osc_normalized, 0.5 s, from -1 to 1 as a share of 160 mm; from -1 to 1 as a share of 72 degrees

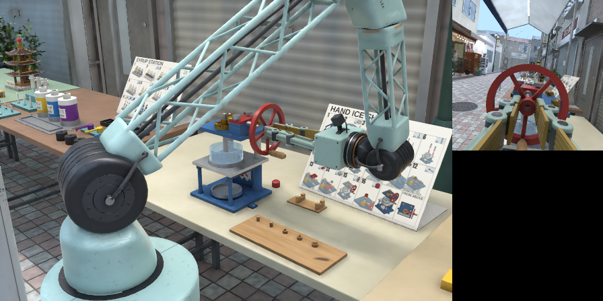R 107 -613 266, 100 0 -1, 0 -100 0, 27. Base. Camera -679 415 686, 65 -68 -35, -73 -68 -3

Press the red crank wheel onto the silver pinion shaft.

[0.130, 0.000, 0.009, -0.002, -0.007, 0.000, 1.00, 0.000, 0.000, 0.000]
